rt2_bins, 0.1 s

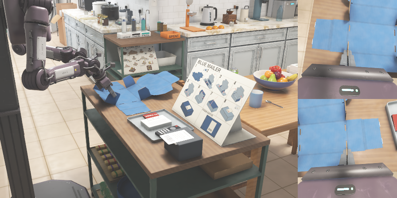R 413 -101 927, 51 0 -86, -1 -100 -1, 2. L 414 124 927, 51 -1 -86, -1 -100 1, 2. Base. Camera -98 -1612 1545, 40 84 -38, 90 -43 -1

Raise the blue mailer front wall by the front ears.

0 132 128 128 128 143 129 254 132 128 128 128 142 128 254 128 128 128
